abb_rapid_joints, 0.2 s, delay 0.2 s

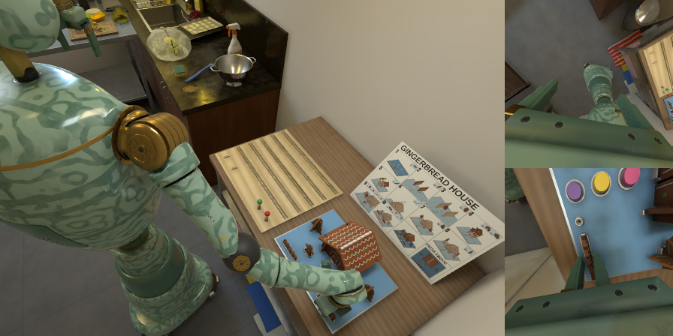R joints -24 38 69 46 64 -91 -98, -31 -729 43, -1 -1 -100, 71 -70 0, 18. L joints 136 51 -110 117 158 -112 99, 347 223 520, 0 0 -100, 0 -100 0, 110. Torso joints 533. Base. Camera -287 -529 942, 62 16 -77, 29 -96 3
T_ROB_R: MoveAbsJ [-24.3,37.7,68.8,46.3,64.4,-90.7,-97.7], vmax, fine, tool0;
T_ROB_R: g_MoveTo 17.8;
T_ROB_L: MoveAbsJ [136.3,50.5,-110.3,117.0,158.3,-112.2,98.6], vmax, fine, tool0;
T_ROB_L: g_MoveTo 110.0;
Set_torso [533.0];
Set_base [0.0,0.0,0.0];

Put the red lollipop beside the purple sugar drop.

T_ROB_R: MoveAbsJ [-27.0,30.9,70.2,68.3,70.2,-106.9,-81.2], vmax, fine, tool0;
T_ROB_R: g_MoveTo 37.8;
T_ROB_L: MoveAbsJ [136.3,50.5,-110.3,116.9,158.3,-112.2,98.6], vmax, fine, tool0;
